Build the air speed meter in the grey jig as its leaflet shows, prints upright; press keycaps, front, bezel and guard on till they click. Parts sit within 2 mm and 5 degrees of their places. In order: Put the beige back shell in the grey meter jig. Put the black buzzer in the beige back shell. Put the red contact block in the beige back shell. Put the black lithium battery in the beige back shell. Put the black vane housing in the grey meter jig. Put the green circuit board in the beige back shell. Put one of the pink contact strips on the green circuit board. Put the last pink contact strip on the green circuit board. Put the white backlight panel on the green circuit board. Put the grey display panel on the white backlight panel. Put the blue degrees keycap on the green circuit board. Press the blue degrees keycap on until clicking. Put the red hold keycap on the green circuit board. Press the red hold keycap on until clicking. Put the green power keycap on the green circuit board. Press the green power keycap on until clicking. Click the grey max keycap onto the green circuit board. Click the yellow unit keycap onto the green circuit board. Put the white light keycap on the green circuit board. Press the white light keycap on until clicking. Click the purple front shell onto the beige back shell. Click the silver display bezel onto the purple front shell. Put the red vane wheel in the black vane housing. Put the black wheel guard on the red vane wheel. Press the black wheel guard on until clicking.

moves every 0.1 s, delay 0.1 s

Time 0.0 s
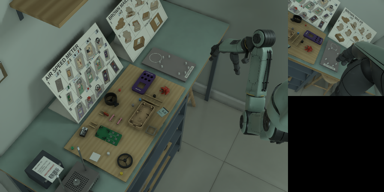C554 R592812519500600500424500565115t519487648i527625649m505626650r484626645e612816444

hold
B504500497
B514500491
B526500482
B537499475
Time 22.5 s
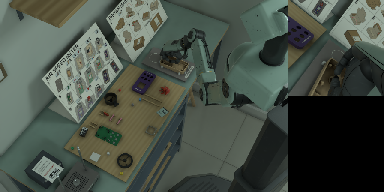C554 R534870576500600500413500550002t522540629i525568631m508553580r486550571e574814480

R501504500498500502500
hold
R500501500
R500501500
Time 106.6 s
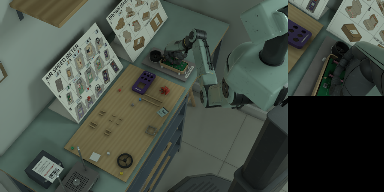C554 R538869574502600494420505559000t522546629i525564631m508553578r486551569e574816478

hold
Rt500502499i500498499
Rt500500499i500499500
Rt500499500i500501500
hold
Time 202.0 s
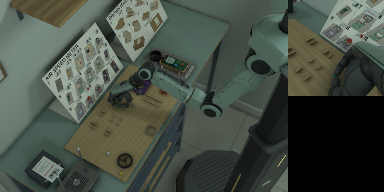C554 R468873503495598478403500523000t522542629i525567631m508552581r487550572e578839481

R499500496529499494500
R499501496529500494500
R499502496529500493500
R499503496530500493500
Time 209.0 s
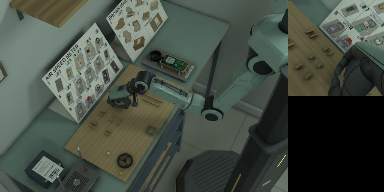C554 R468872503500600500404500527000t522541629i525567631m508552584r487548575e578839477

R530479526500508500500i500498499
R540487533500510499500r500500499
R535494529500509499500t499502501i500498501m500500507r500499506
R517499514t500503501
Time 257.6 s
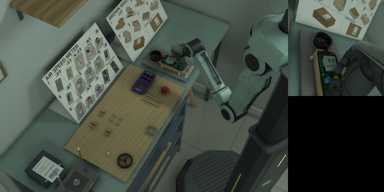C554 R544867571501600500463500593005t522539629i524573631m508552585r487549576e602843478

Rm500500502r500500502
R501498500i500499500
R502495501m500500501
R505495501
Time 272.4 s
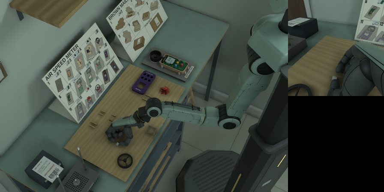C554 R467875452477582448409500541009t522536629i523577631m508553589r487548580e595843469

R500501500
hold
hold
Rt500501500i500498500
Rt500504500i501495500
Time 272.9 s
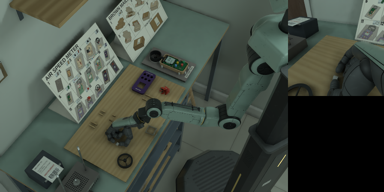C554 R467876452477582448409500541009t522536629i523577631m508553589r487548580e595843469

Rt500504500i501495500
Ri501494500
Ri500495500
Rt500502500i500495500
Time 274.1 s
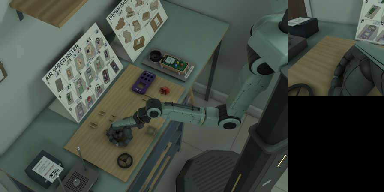C554 R467875451477582448409500541000t522541629i525566631m508553586r487549576e595843469

R501492506504499498500
R502493511508498497500m500500498r500501498
R504495516511498496500
R505495519513498494500
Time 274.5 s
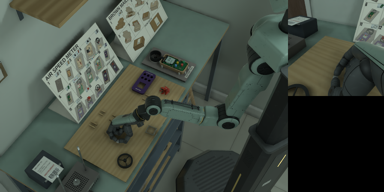C554 R468873455480586453408500539000t522541629i525566631m508553581r487549573e593843469

R506496521515497493500
R506497522516497494500
R505497522516497494500
R506498522516497494500
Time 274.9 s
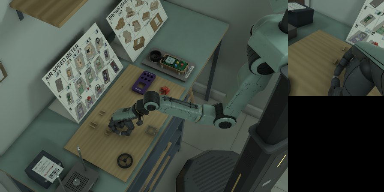C554 R471871465489596473407500536000t522541629i525566631m508553581r487550572e589842469

R506498522516497494500
R505498522517497494500
R505499522517497494500
R506500521517497494500
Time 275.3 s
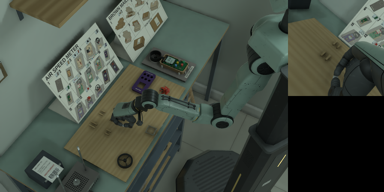C554 R474871476499600497405500532000t522541629i525566631m508553581r487550572e586841469

R506500521517497495500
R506500522516497496500
R506501522516497495500
R507502522517497495500
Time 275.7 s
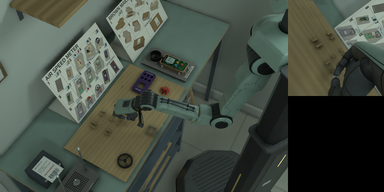C554 R477871487506597522404500527000t522541629i525566631m508553581r487550572e585841469

R506502521517497496500
R506502521517497496500
R507503522517497496500
R507504522517497497500
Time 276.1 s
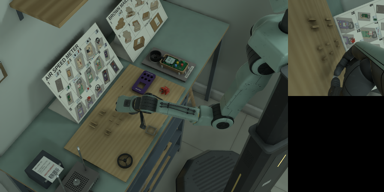C554 R480871498511588546403500523000t522541629i525566631m508553581r487550572e587842468

R506504522516497497500
R506505519514498497500
R506506516512498498500
R503506511509498499500
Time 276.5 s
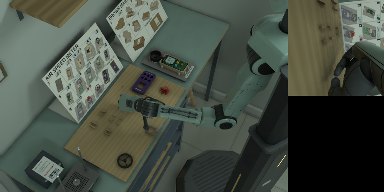C554 R483872508513574566402501519000t522541629i525566631m508553581r487550572e590842468

R502506507506499499500
R501505503
R500504501501500500500
hold
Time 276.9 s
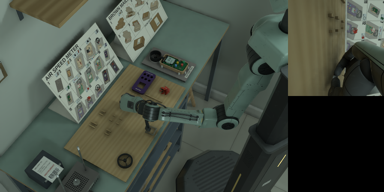C554 R484874512513567573402500517000t522541629i525566631m508553581r487550572e592843468

hold
Rt500503499i500497499m500500499r500500499
Rt500501500i500499500m500500499
Rt500499500i500501500m500500501r500500501
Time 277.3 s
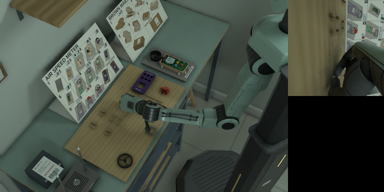C554 R484875512513567573402500517000t522541629i525566631m508553581r487550572e592843468

Rm500500501r500500501
Rt500499500i500502500
Rt500498500i500502500
Rt500496500i499504501
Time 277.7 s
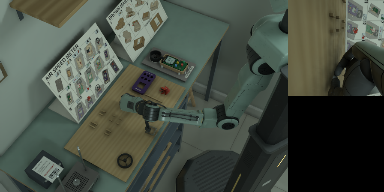C554 R484875512513567573402500517001t522540629i525567631m508553581r487550572e592843468

Rt500494500i499511500m500500502r500499502
Rt500496500i498512500m500500505r500499504
Rt500499500i499510500m500500506r500499505
R500499500t500502500i499505500m500500505r500500504
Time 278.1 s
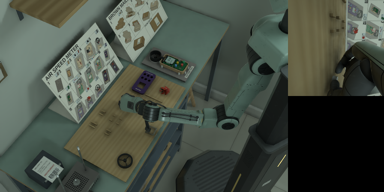C554 R484875512513567573402500517009t522535629i524574631m508553582r487549574e592843468

R501495500498500501500t500501499i500500499m500500504r500500503
R501491500495500501500t500502499i500496499m499500500r500501500
R501490502487500502500i501495499m500500496r500500497
R500490503479500503500t500500501i500499501m500500501r500500501
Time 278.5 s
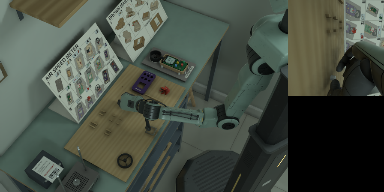C554 R484873512512570571402500517011t522536628i523579630m508552589r487549579e593843469

R500491505474500504500t500498500
R500493506472500505500t500498500i500500501
R501494507472501505500t500499500i500499500
R501495507472501505500t500502499i500497498m500500498r500500498
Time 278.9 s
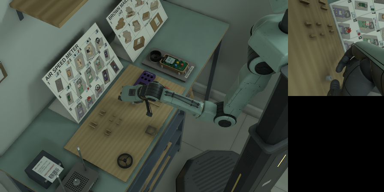C554 R484871512508589546401500517010t522536628i523578631m508552589r487549579e591842472

R501496506475500504500t500501500i500499499m499500500r500500501
R501498505480500503500i500498500m499500500r500499500
R500499503487500502500t500502500i500498500m500500497r500500498
Rr500500496
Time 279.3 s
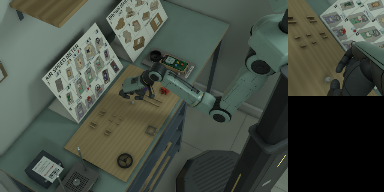C554 R484869513501600505401500517009t522536628i524576630m507552589r487548580e588841478

Rt500500501i500501500m500500502r500500501
R500500500t500499501m500500503
Rt500499500
R500500500500497500500m500500501
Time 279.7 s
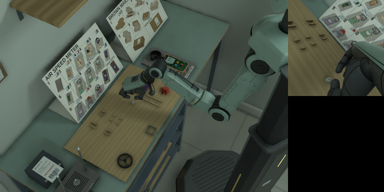C554 R484869513500600500401500517008t522537629i524576630m508552589r487548579e588841478

R499500500500491500500
R498500500500485500500
R499500499500480500500
R500501499500481500500
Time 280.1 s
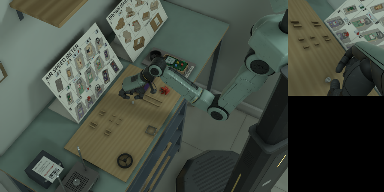C554 R484869513500600500400500507008t522537628i524576630m508552589r487548579e586841480

R499502500499486500500
R499502500499492500500
hold
R500501500
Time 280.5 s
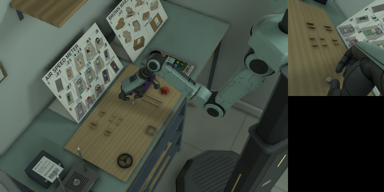C554 R483870513500600500402500481008t522537628i524576630m508552589r487548579e583840483

hold
hold
R501501497500501500500
R502504493
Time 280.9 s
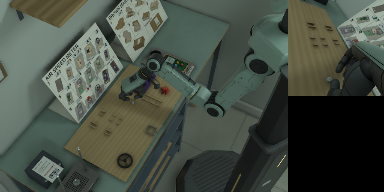C554 R483870513500600500402500481008t522537628i524576630m508552589r487548579e583840483

R502507493500501500500
R501509497
R500509500
R500507500
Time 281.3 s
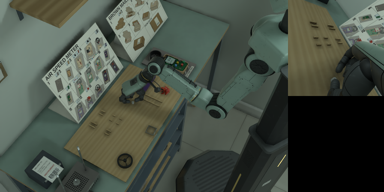C554 R484873511500600500402500483008t522537628i524576630m508552589r487548579e585840481

R500504500
R500502500
hold
hold
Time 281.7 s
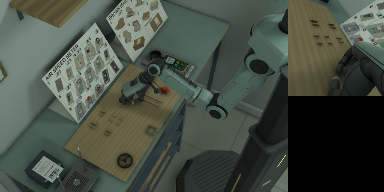C554 R484875511500600500402500483008t522537628i524576630m508552589r487548579e585840481

hold
Rt500503500i500497500
Rt500504500i500496500
Ri500496500
Ri500495500
Rt500501500i500495500
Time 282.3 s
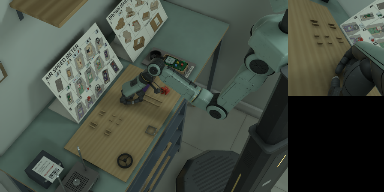C554 R484875511500600500402500483003t522540628i524573630m508552589r487548579e586841481

Rt500502500i500495500
Rt500503500i501495500
Rt500504500i501495500
Rt500500499i500499499
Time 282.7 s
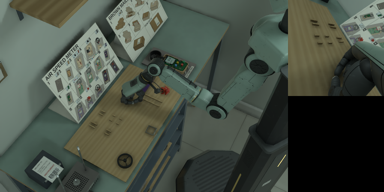C554 R484875511500600500402500483000t522542629i524568631m508552589r487548579e586841481

Rt500502498i500497498m500500497r500500498
R500499500m500500496r500500496
R500497500t501504499m500500496
R500494500m500500496r500500496
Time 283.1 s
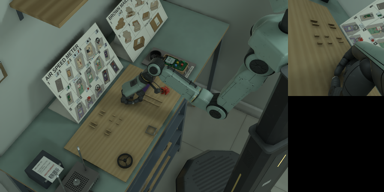C554 R484875511500600500402500483000t522541628i525567631m508552586r487548576e585840481

R500491500m500500496
R500488500r500501497
R500487500m500501497
R501486501
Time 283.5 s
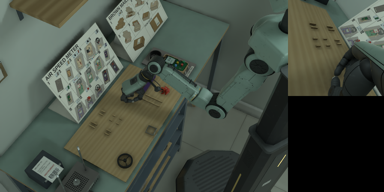C554 R484870511500600500402500483000t522542629i524567631m508552582r487549573e585840482

R502485502500501500500i501496498r500501499
R507485506
R514485512500502500500
R519489516500503500500
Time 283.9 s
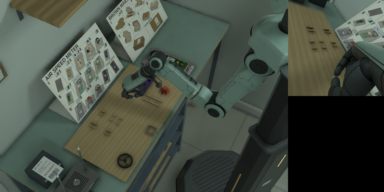C554 R486864513500600500401500484000t522542629i525567631m508553580r487550571e584840483

R523495519500503499500
R524498520500503499500
R524499520500503500500
R525500521500503500500
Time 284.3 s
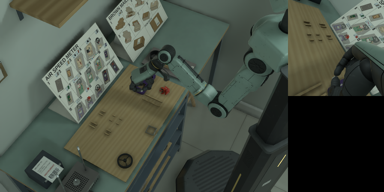C554 R497861521500600500401500489000t522542629i525567631m508553580r487550571e588841483

R525500521500503499500
R525501520500504499500
R524501520500504499500
R524500521500503499500
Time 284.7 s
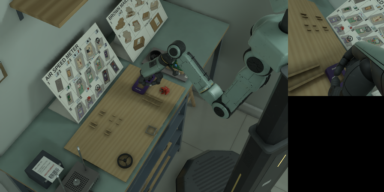C554 R508862530500600500400500494000t522542629i525567631m508553580r487550571e593842483

R524500521500503500500
R525500520500504500500
R525500520500503499500
R524500520500503499500
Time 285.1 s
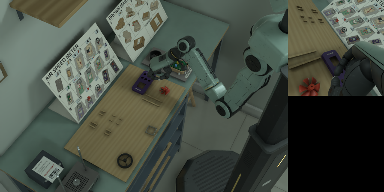C554 R519861540499600499400499500000t522542629i525567631m508553580r487550571e596842484

R524500521500504499500
R525500521500504499500
R525500520500503499500
R524500520501503499500
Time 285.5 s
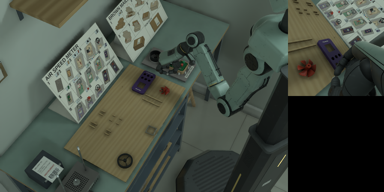C554 R530861549500600499400500505000t522542629i525567631m508553580r487550571e599842485

R524500521501503500500
R524500521500503500500
R524500520500503499500
R520502517500503499500
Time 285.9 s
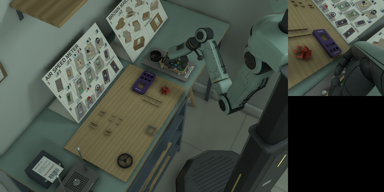C554 R541861558499600499400499510000t522542629i525567631m508553580r487550571e600842488

R514506512500502499500
R508508506
R503508502
R501506500501501500500
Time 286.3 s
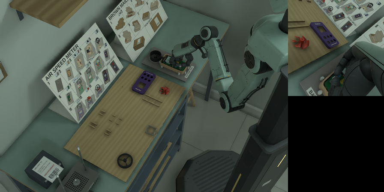C554 R547864562500600499401500512000t522542629i525567631m508553580r487550571e602841490

hold
hold
hold
R500502501
R500504501
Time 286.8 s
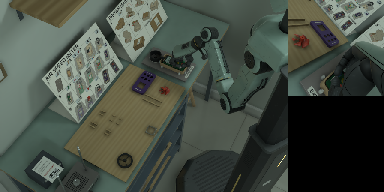C554 R547865562500600500401500513000t522542629i525567631m508553580r487550571e602842489

R500503501
R500502500
R500502500
hold
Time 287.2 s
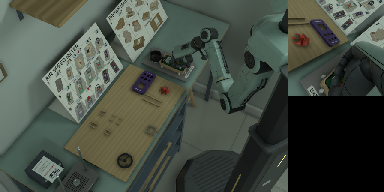C554 R547866563500600500401500513000t522542629i525567631m508553580r487550571e602842488

hold
hold
R500500500t500502499i500498499
Rt501500500i500499500
Rt500499500i500501500
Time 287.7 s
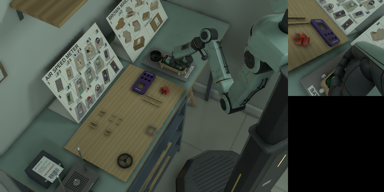C554 R547867563500600500401500513000t522542629i525567631m508553580r487550571e602842488

hold
Rt500498500i500502500
Rt499496500i499506500m500499504r500499504
Rt500498500m500499506r500499506
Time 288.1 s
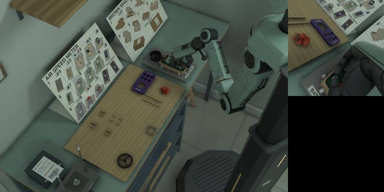C554 R547867563500600500401500513002t523540629i525569631m508553580r487550572e602842488

Rt500500499m500500507r500499506
Rt500501500m500499504r500499504
Rt500501500m500500503
R500498501i500499499
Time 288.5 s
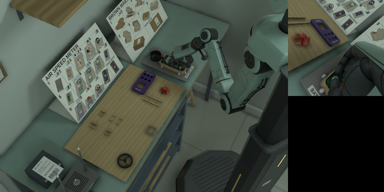C554 R547867563500600500401500513005t522539629i524574631m508552588r487548579e602842488

R500496501r500500501
R501495503m500501501
R503496507
R503498507
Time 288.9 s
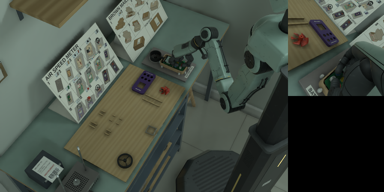C554 R547865564500600500401500513004t522539629i524573630m508552589r487548580e602842489

R502500504
hold
hold
hold
R493500498t500496500i500504500
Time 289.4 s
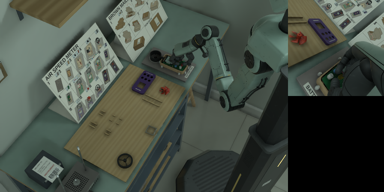C554 R548865566500600500401500513004t522539629i524573630m508553589r487548580e602841491

R487500496t500492500i499507500
R485500495i499507500
R487501496
R492502498
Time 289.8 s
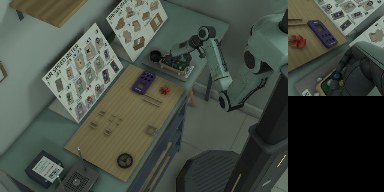C554 R543865564500600500401500513014t522533629i523580630m508553590r487548580e601841491

R498503499
R500504499
R500504500
R500505500
